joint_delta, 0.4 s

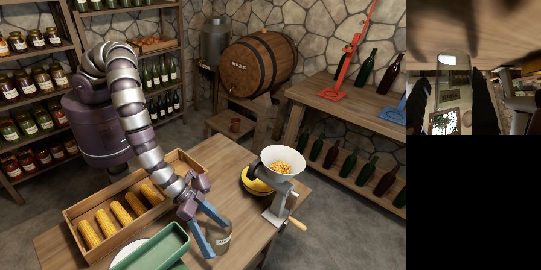R joints -31 26 31 18 -85 -11 31, 768 93 55, 67 38 -64, -49 87 0, 116. Torso joints 310. Camera 1051 -277 820, -58 54 -60, 68 74 1

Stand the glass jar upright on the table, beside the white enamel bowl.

R611440503554589535256500
